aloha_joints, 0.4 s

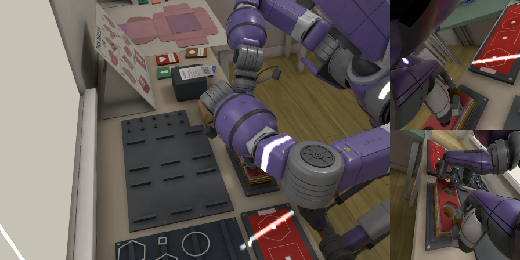R joints 163 53 -123 136 85 -38 27, 416 -67 48, 0 2 -100, 53 85 2, 6, tips 16 32 107, 18 61 108, 7 44 63, -11 43 56. L joints 132 19 -91 95 124 -116 -129, 413 65 49, -2 0 -100, 85 -52 -2, 6, tips 18 -32 107, 18 -61 108, 7 -45 63, -10 -43 56. Torso joints 247. Base. Camera 666 669 717, -12 -77 -63, -98 21 -7
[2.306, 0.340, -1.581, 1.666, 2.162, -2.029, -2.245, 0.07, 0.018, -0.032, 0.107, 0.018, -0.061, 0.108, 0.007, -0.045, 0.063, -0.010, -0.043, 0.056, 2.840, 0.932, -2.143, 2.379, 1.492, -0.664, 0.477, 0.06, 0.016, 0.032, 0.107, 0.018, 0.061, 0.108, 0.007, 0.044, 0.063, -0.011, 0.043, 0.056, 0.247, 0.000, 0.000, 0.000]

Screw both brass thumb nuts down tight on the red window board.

[2.321, 0.332, -1.601, 1.663, 2.163, -2.031, -2.280, 0.00, 0.017, -0.053, 0.094, 0.023, -0.038, 0.092, 0.007, -0.045, 0.063, -0.010, -0.043, 0.056, 2.840, 0.936, -2.142, 2.391, 1.447, -0.669, 0.541, 0.00, 0.021, 0.054, 0.093, 0.023, 0.040, 0.094, 0.007, 0.044, 0.063, -0.011, 0.043, 0.056, 0.247, 0.000, 0.000, 0.000]
